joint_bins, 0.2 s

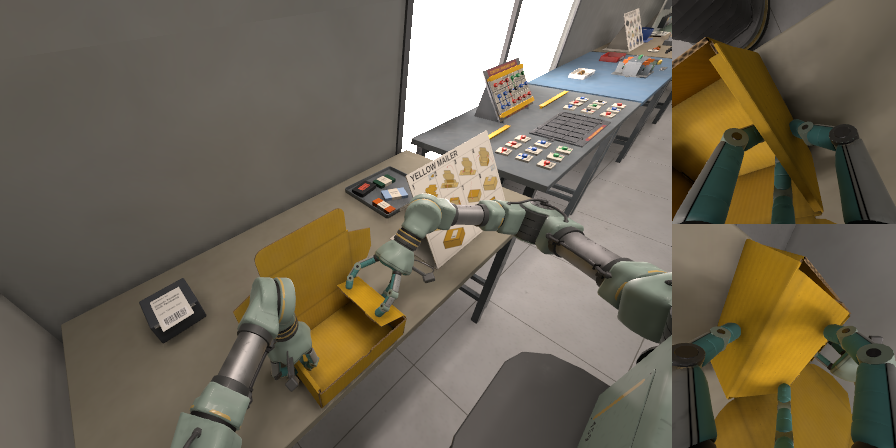R joints 73 40 -69 99 -97 74 124, 517 -53 98, 3 71 -70, 3 70 71, 102, tips 0 -62 147, 50 29 148, -49 29 148. L joints 86 33 -85 90 -127 112 111, 532 163 40, -5 -4 -100, -1 100 -4, 3, tips 0 15 144, 5 -4 142, -5 -5 141. Torso joints 267. Base. Camera 215 281 703, 60 -48 -64, -67 -74 -6

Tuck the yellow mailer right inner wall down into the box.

139 121 116 127 114 139 136 172 128 123 128 135 132 128 121 132 127 128 128 128 128 128 128 128 42 128 128 128 128 128 128 128 128 128 128 128 128 128
